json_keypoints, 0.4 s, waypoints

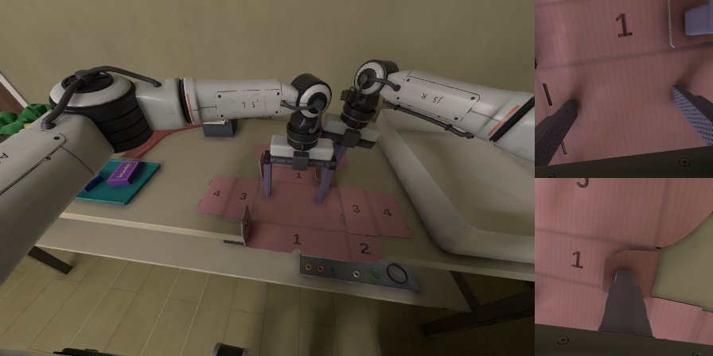R 578 -95 31, 0 17 -99, 1 -99 -17, 0. L 494 -9 15, 0 0 -100, 1 -100 0, 127. Base. Head 9 43. Camera 150 13 389, 72 11 -68, 15 -99 0
{"right": {"points": [577.9, -115.4, 148.8, 577.5, -85.4, 32.2, 577.7, -105.1, 28.8]}, "left": {"points": [493.8, -8.7, 134.8, 495.0, -82.1, 14.7, 493.0, 64.8, 14.8]}, "base": [0.0, 0.0, 0.000], "head": [0.151, 0.752]}

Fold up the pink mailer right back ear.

{"right": {"points": [567.3, -165.1, 210.3, 566.7, -147.6, 91.1, 567.0, -167.6, 89.9]}, "left": {"points": [493.4, -8.5, 122.6, 494.5, -81.6, 2.1, 492.8, 66.4, 3.2]}, "base": [0.0, 0.0, -0.001], "head": [0.137, 0.753]}
